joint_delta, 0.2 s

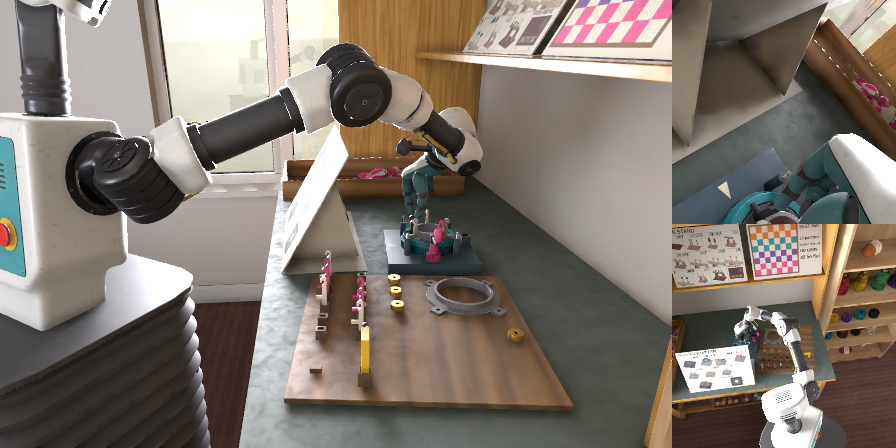R joints -45 137 65 16 55 80, 597 -393 124, 1 1 -100, 60 80 1, 4, tips 15 33 124, 16 62 126, 6 43 74, -10 41 66, -21 39 59. Torso joints 237. Base. Camera -401 -764 477, 81 47 -34, 50 -87 -2

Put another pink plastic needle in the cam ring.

R505498500493510492503t500497500i500502500m500500500l500500500 B500500500
